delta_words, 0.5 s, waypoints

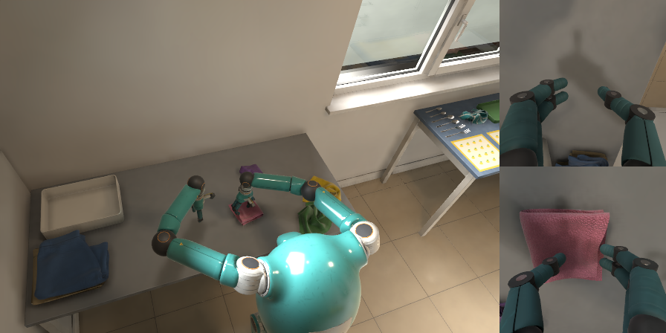R 66 1512 1009, -3 100 -3, -82 -4 -57, 50, tips 0 -34 146, 12 33 146, -12 33 146. L -150 1418 903, -2 100 -1, 33 0 -94, 44, tips 0 31 146, 12 -30 146, -12 -30 147. Base. Camera 1567, 5 76 65, 100 -7 0

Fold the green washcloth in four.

R left 59 down 3 near 40 tipnear 7 tipleft 12t500500500i500500499m500501500 L right 0t500500499i500500500m500500500
